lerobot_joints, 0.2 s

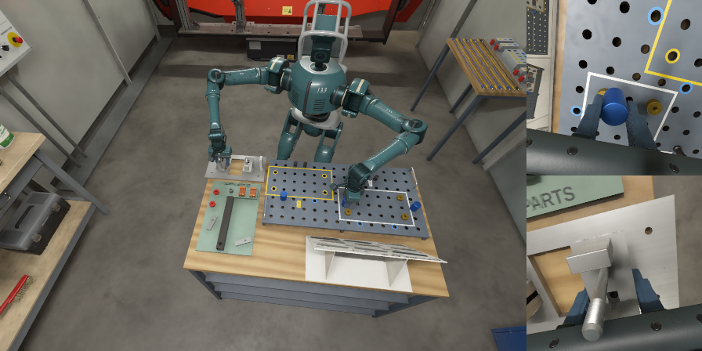R joints 104 46 -122 86 -78 68 13, 517 -294 854, 1 0 -100, 38 -93 0, 45. L joints 110 58 -113 90 -80 84 -39, 493 355 941, 0 1 -100, -93 -38 0, 31. Torso joints 348. Base. Camera 1129 314 1915, -49 -29 -82, -48 88 -3
{"right_j1.pos": 103.9, "right_j2.pos": 46.0, "right_j3.pos": -122.5, "right_j4.pos": 86.1, "right_j5.pos": -78.3, "right_j6.pos": 68.1, "right_j7.pos": 13.0, "right_grip.pos": 41, "left_j1.pos": 109.9, "left_j2.pos": 57.8, "left_j3.pos": -113.3, "left_j4.pos": 89.5, "left_j5.pos": -79.6, "left_j6.pos": 84.3, "left_j7.pos": -38.7, "left_grip.pos": 28, "t1.pos": 348.1, "forward.pos": 0.0, "left.pos": 0.0, "turn_left.pos": 0.0}

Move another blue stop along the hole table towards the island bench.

{"right_j1.pos": 104.1, "right_j2.pos": 45.8, "right_j3.pos": -122.5, "right_j4.pos": 86.0, "right_j5.pos": -78.1, "right_j6.pos": 68.8, "right_j7.pos": 13.0, "right_grip.pos": 32, "left_j1.pos": 108.4, "left_j2.pos": 51.8, "left_j3.pos": -111.5, "left_j4.pos": 91.2, "left_j5.pos": -78.8, "left_j6.pos": 83.3, "left_j7.pos": -31.3, "left_grip.pos": 0, "t1.pos": 348.4, "forward.pos": 0.0, "left.pos": 0.1, "turn_left.pos": 0.0}
